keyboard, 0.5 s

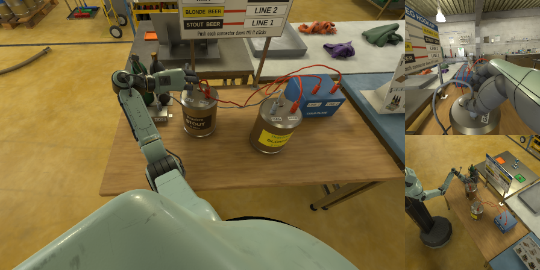R -60 489 637, 45 64 62, 89 -39 -24, 34, tips 19 29 149, 31 82 150, 8 83 150, -13 48 80. Base. Head 49 54. Camera 798, 0 81 59, 100 0 0

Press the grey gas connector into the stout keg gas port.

> a22 r22 s30
